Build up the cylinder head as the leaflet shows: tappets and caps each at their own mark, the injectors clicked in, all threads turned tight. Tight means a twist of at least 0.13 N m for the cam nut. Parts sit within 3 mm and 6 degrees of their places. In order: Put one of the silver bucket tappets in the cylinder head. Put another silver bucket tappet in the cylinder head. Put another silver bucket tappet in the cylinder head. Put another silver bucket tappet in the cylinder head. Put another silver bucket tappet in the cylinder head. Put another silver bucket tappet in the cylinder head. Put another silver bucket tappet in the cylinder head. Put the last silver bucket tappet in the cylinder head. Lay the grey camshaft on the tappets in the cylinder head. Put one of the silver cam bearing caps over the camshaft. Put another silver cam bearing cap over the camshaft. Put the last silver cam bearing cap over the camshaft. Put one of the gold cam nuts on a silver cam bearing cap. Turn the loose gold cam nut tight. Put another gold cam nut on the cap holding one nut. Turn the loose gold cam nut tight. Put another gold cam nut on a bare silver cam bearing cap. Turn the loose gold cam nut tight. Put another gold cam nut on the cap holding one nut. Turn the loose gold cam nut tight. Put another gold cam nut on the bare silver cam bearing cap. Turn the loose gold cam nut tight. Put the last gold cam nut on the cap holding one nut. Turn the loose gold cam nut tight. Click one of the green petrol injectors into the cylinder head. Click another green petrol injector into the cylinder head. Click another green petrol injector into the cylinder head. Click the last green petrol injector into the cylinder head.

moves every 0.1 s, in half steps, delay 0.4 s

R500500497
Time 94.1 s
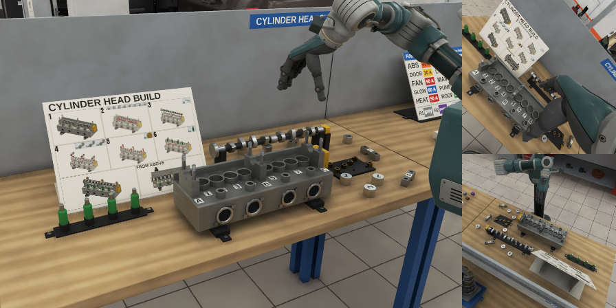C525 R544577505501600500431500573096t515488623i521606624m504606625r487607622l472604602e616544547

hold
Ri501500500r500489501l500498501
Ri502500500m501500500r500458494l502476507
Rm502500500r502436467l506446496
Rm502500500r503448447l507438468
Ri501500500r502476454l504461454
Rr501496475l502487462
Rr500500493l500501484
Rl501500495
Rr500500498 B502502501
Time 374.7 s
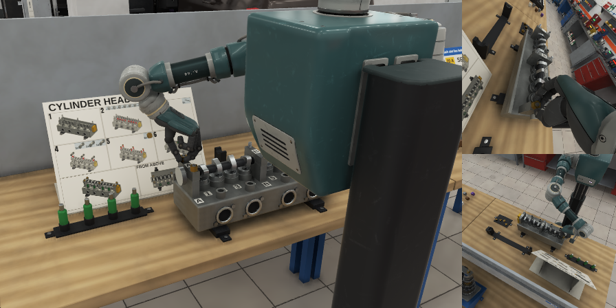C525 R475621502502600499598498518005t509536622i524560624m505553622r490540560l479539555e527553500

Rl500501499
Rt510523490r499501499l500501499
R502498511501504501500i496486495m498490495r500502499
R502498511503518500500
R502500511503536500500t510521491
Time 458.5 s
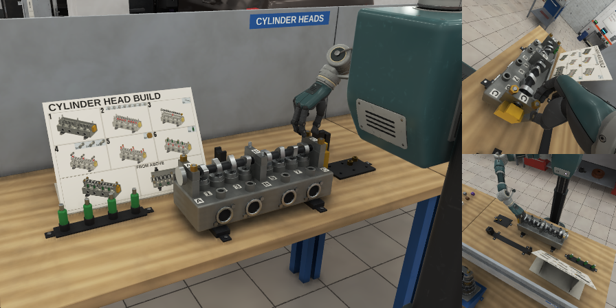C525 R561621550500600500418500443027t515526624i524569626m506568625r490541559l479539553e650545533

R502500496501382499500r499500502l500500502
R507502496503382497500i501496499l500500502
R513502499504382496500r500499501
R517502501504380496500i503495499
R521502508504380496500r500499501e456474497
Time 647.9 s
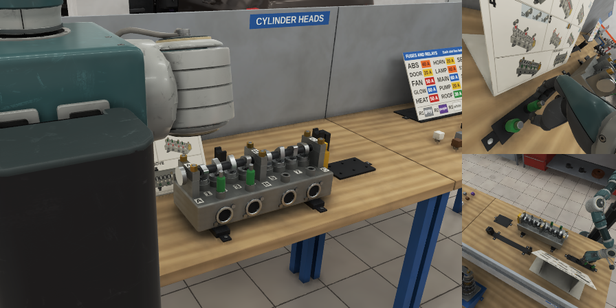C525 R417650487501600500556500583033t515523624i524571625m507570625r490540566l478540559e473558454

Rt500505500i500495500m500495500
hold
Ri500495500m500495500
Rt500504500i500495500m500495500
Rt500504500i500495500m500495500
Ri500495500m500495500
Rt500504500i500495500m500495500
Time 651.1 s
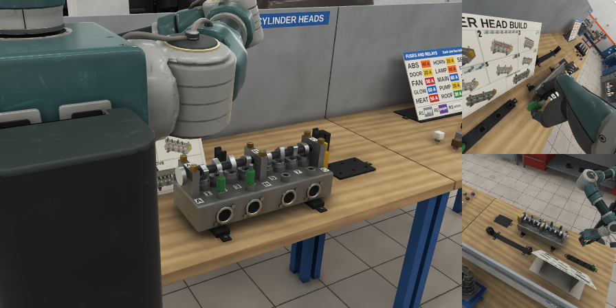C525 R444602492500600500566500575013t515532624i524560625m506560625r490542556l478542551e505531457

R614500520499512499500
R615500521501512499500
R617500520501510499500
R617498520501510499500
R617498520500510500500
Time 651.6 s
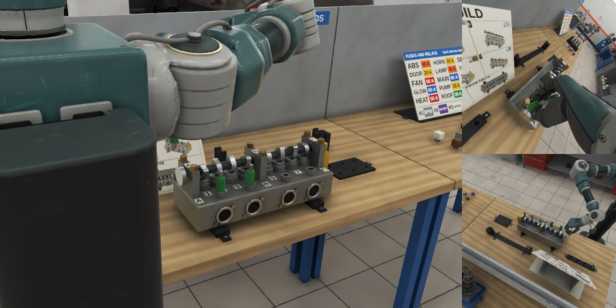C525 R473602497500600500573500569013t515532624i524560625m506560625r490542556l478542551e529531449

R615498521500510500500
R615498521500510500500
R617498520501510499500
R615506521501508499500
R611518519501508499500
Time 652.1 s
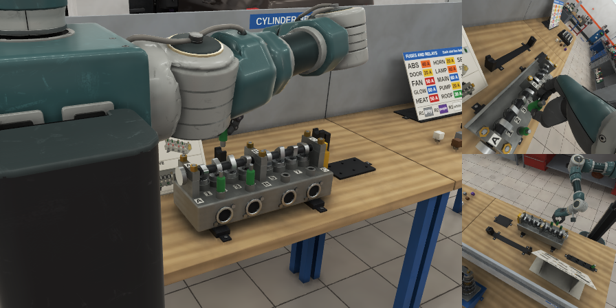C525 R503602503500600500579500562013t515532624i524560625m506560625r490542556l478542551e547535437

R594538516
R565562511
R534572504
R511568500e488502517
R500552497e488500517
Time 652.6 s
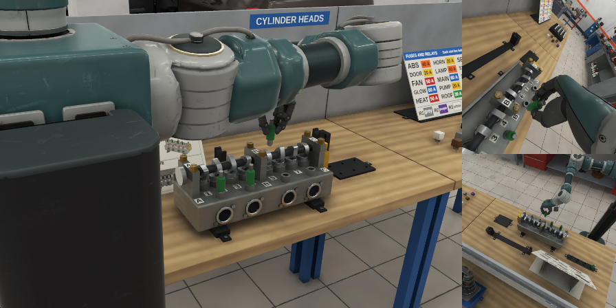C525 R532604509500600500583500555013t515532624i524560625m506560625r490542556l478542551e557538426

R497534497e490500515
R499518496e497500508
hold
hold
R499498496
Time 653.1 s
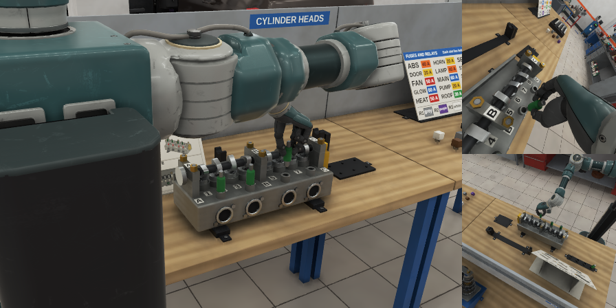C525 R542620511500600500584500555013t515532624i524560625m506560625r490542556l478542551e556539427

hold
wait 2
R499506499t503522492i498489496m499489495r500501500
R497514500t503523492i498488496
R497520500t503524491m499488494
R499518499
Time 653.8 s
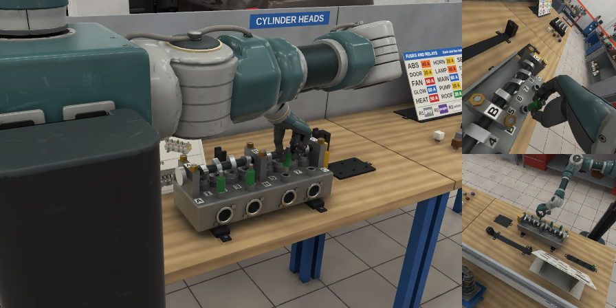C525 R542623510501600500584500555013t515532624i524560625m506560625r490542556l478542551e555539428

R500518497
R499516496501500501500
R499516496
R499516496
R499516499
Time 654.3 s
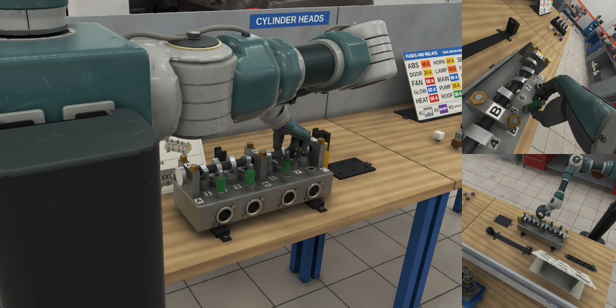C525 R542627511501600500584500555012t515533624i525560625m506559625r490543556l478542551e554540430

R500522497
R500528497
R500530497
hold
R499524499497500500500
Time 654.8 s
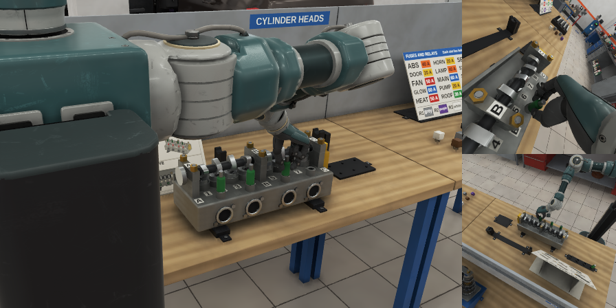C525 R542630511500600501584499555011t515533624i525560625m505559624r490543556l478542551e553540431

hold
hold
R497510497
R497500497
R497492497
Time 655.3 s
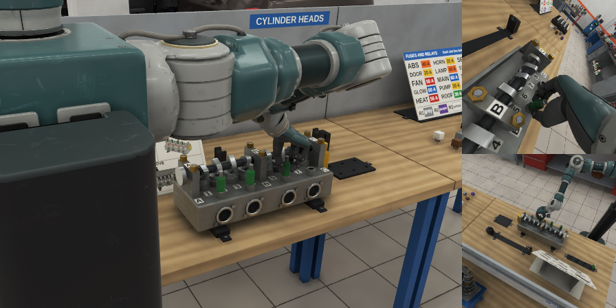C525 R542631511500600501584499554011t515533624i525559625m505559624r490543556l478542551e552541432

R497488497
R497488497
R497488497
hold
hold
Rt501512496i498494498m500494497
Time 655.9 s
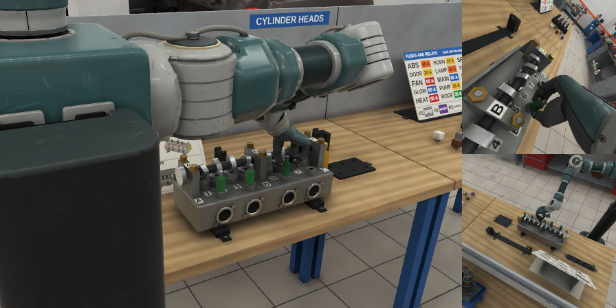C525 R542631511500600500584500555012t515532624i525559625m505559624r490543556l478542551e553541431

R497488497t500499500i500499500m500499500
R499486499i500501500m500501500
R499486496t500499500i500502500m500502500
R500480494t500499500i500503500m500502500
R499468496t500498500i500503500m500502500
R499442496t500492500i500509500m500508500r500499502l501498502
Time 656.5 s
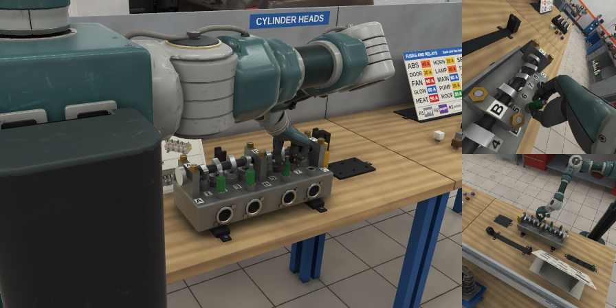C525 R542630511500600500584500555013t515532624i525560625m505560625r490543556l478542551e553540431

R492422494t500493500i499508500m501508500r500498506l500499503
R472410488r500499505l501498506
R444414481500502500500r500499503l500499504
R415440476r500500502
R395470472499504499500r500500502l500500502
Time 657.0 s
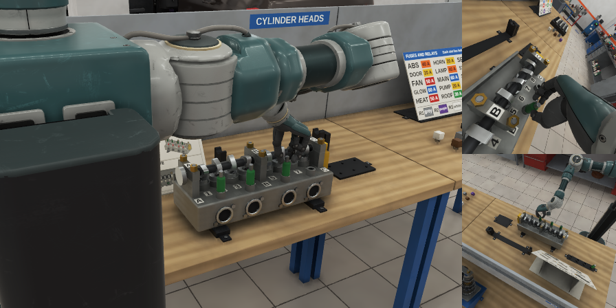C525 R542623511500600500584500555021t515528624i525565625m505564625r490543557l478542551e555540428

R385496471499506499500r500500502
R382506470500506500500r500500502e450486549
R382512468499504501500r500500502l500500502
R385508468499504501500
R385510468499506501500
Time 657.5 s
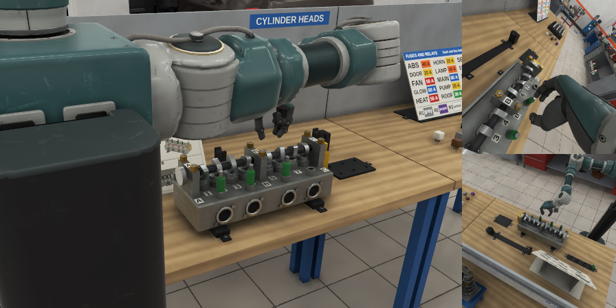C525 R526606507500600500585500553033t515523624i524571625m506570625r490541562l478540557e555538429

R385510468500506500500r500499501
R384510469500506500500
R384510469499506501500
R384510469499506501500e407500543
R385510468
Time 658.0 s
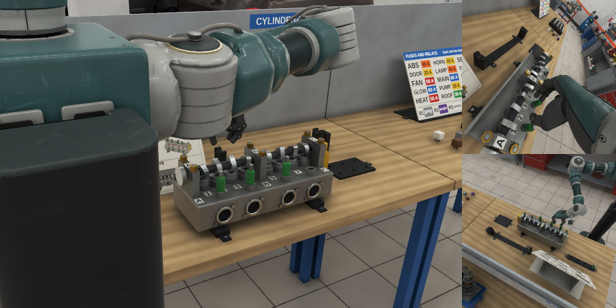C525 R500608501500600500587500550033t515523624i524571625m506570625r490541565l478540559e540535442

R385508468500504500500
R385510468500506500500
R386510469500506500500
R385510471500506500500
R385510468499506501500
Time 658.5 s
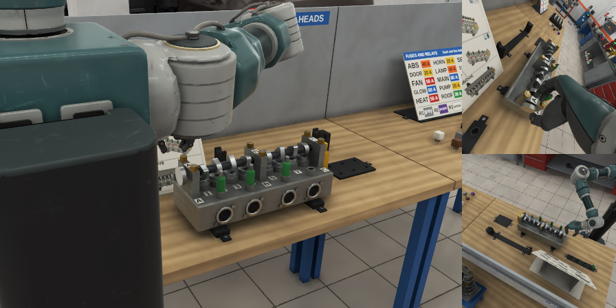C525 R468611493500600500589500545033t515523624i524571625m506570625r490540566l478540560e518536454

R385510468e383496500
R385510468500504500500e379494490
R385510471501506501500e379496482
R389522469e385510473
R399536474
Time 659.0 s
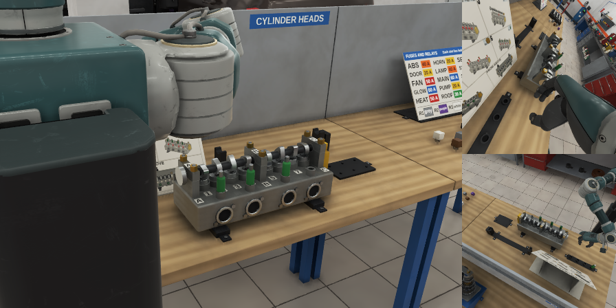C525 R441614487501600500591499541033t515523624i524571625m506570625r490540566l478540560e491540459

R426560479500502500500
R454576486
R479574492
R495560494
R500542497
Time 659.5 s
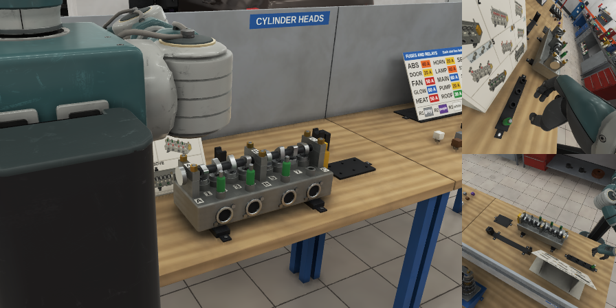C525 R413618480500600500593500537033t515523624i524571625m506570625r490540566l478540560e461541454

R501526499
R500512497e499518496
hold
R500500497
hold
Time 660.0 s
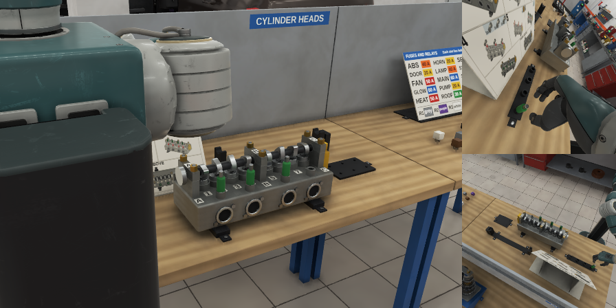C525 R404634478500600500593500536033t515523624i524571625m506570625r490540566l478540560e452552449

hold
R499508499
R499522501
R497538503
R496546504
R497546503
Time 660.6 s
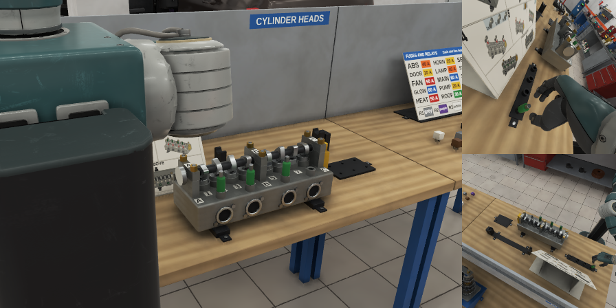C525 R404637478500600500593500536033t515523624i524571625m506570625r490540566l478540560e452554448

R500540500
R501528499
R502518496
R500508497
hold
